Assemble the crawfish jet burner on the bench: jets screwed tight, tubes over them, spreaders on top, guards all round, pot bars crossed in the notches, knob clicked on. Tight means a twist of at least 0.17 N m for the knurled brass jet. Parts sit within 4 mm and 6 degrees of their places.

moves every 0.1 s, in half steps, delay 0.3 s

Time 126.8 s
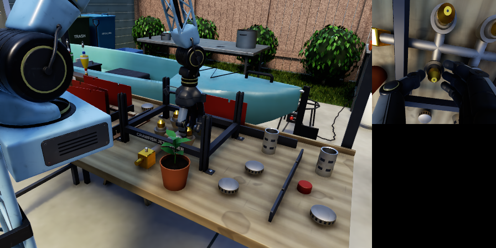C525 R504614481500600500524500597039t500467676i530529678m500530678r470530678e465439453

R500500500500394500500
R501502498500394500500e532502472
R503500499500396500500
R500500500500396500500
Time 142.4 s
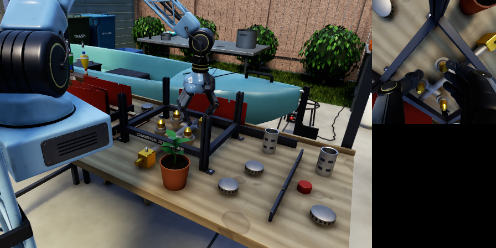C525 R517600482499600499403499478055t500460676i530538678m500539678r470539678e425461489

R612502498500468500500
R609502501500468500500
R610502499500470500500
R610504499500470500500
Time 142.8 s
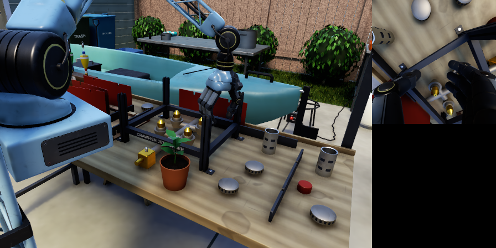C525 R543599482498600498412498452063t500456676i530542678m500542678r470542678e443466489

R611502500500468500500
R607504500500468500500e585542485
R599510499500472500500e578544485
R588516499502476501500e571542482
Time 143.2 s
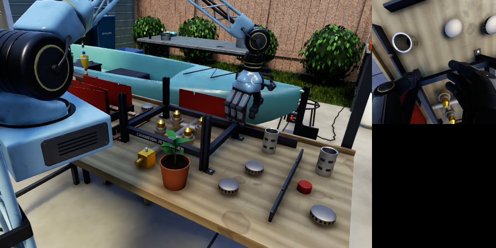C525 R564600481498600497424496435063t500456676i530542678m500542678r470542678e464474487

R569516498503480499500
R549516500501486498500
R527514502501492498500
R512514502
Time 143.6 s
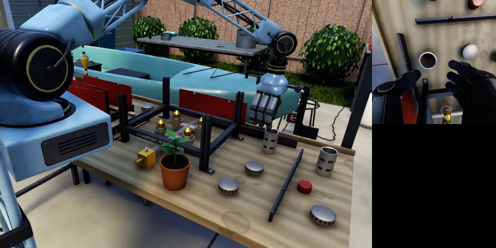C525 R583603481497600496438495422063t500456676i530542678m500542678r470542678e479483483

R504508500
hold
hold
R498504499
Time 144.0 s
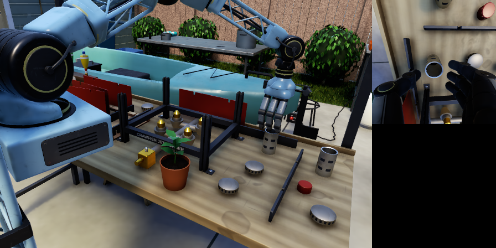C525 R587605481497600496441495420063t500456676i530542678m500542678r470542678e483487482

R498512499500498500500
R498526499
R500536500500500500500t500502500i500498500m500499500r500498500
R501538498t500505500i500495500m500495500r500495500
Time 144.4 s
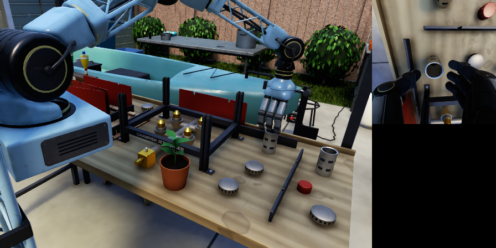C525 R586607481498600496441495419063t500456676i530542678m500542678r470542678e483487482

R500536500
R499524502t500505500i500495500m500495500r500495500
R500512500t500501500i500499500m500499500r500499500
R500504500t500505499i500497500m500498500r500497500
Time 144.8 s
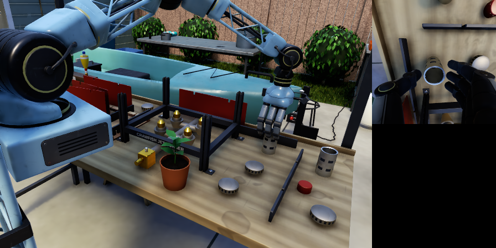C525 R586615481497600496441495419055t500460676i530538678m500538678r470538678e485491483

Rt500510498i500496499m500495499r500496499
Rt500514497i500493499m500492499r500493499
Rt500508498i500496499m500494499r500496499
Rt500509498i500496499m500492499r500496499
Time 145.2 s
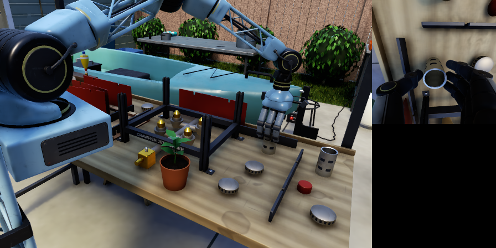C525 R586616481497600496441495419049t500464675i530535678m500537678r470535678e485492483

Rt500508498
Rt500511498i500496500m500488499r500496500
R499500497i500496500m500488498r500496500
Rm500487498
